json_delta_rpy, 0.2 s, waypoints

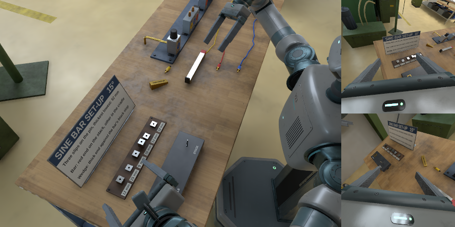R 413 -292 1143, 50 56 -66, 34 -83 -44, 128. L 640 327 1204, 53 -59 -60, -59 -77 24, 128. Base. Camera 519 553 1834, 5 -58 -81, -100 -8 0

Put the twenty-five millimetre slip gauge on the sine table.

{"right": {"position": {"x": 13.8, "y": 8.5, "z": 2.0}, "rotation": {"roll": -0.1, "pitch": -0.1, "yaw": -0.1}}, "left": {"position": {"x": -0.1, "y": -0.2, "z": 0.0}}, "base": {"forward": 0.2, "left": 0.2, "turn_left": 0.0}}
